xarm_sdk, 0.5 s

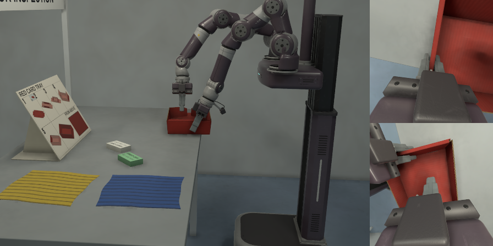R 505 61 101, -2 30 -95, 100 7 0, 0. L 441 145 31, 42 13 -90, 9 -99 -10, 15. Base. Camera 266 2083 580, 11 -96 -26, -99 -11 1
right.set_servo_cartesian([505.1, 60.7, 101.1, -179.8, -17.4, 93.9])
right.set_gripper_position(0)
left.set_servo_cartesian([441.0, 145.2, 30.7, -173.7, -25.3, 2.4])
left.set_gripper_position(133)
base.move(0.0, 0.0, 0.0)

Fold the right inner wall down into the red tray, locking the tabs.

right.set_servo_cartesian([518.1, 137.8, 98.4, -179.8, -17.8, 93.9])
left.set_servo_cartesian([439.6, 147.3, 27.6, -170.8, -25.0, 0.7])
left.set_gripper_position(0)
base.move(-0.1, 0.0, 0.0)
